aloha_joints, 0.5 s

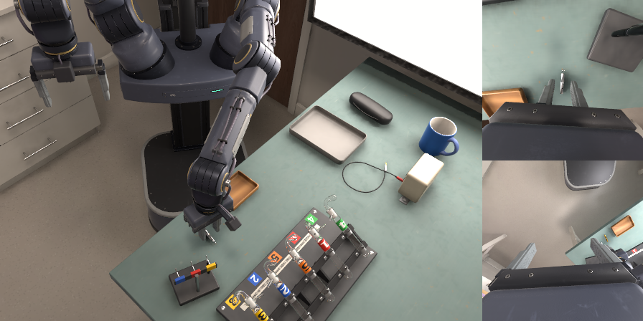R joints 2 12 4 86 -21 84 4, 439 -294 335, 0 0 -100, 0 100 0, 110. L joints -16 88 21 27 -41 77 -124, 644 -45 33, 0 0 -100, 41 -91 0, 31. Torso joints 493. Camera 1178 -123 966, -61 17 -77, 21 98 4
[-0.282, 1.532, 0.369, 0.472, -0.722, 1.342, -2.161, 0.28, 0.033, 0.201, 0.068, 1.502, -0.365, 1.458, 0.078, 1.00, 0.493]

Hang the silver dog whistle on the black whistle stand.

[-0.279, 1.556, 0.365, 0.461, -0.723, 1.327, -2.163, 0.28, 0.033, 0.201, 0.068, 1.502, -0.365, 1.458, 0.078, 1.00, 0.493]
